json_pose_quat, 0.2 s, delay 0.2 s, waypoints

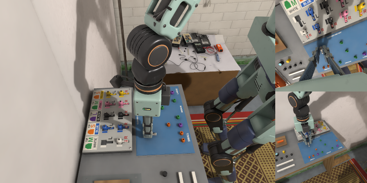R 444 294 30, 0 -1 -100, 3 -100 1, 15. Base. Camera 416 611 514, 11 -69 -72, -99 -13 -4
{"arm": {"position": [0.444, 0.294, 0.030], "rotation": [0.003, 1.000, 0.013, 0.002], "gripper": 0.015}, "base": [0.000, 0.000, 0.000]}

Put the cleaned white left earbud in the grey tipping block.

{"arm": {"position": [0.453, 0.297, 0.043], "gripper": 0.010}, "base": [0.001, 0.001, 0.000]}
